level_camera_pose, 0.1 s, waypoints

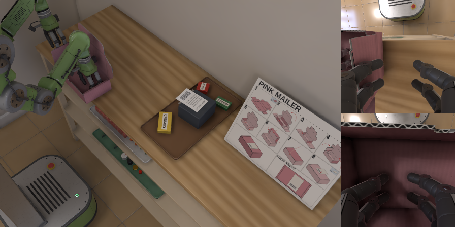R -367 1232 1109, 1 100 1, -70 0 72, 29, tips 18 -22 146, 18 23 146, -18 23 146, -18 -23 146. L -525 1150 1271, 19 96 -22, -62 29 73, 48, tips 18 32 147, 18 -32 147, -18 -32 146, -18 32 147. Base. Camera 2110, 0 80 60, 100 0 0
R408808527501600501430500572029t500500500i500500500m500500500r500500500 L369788568519596478438529573048t500500500i500500500m500500500r500500500 B500500500

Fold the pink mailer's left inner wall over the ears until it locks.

R408810526500600500430500572036i500506502r500498501 L372787565522594475439533572049t500499499m500498500
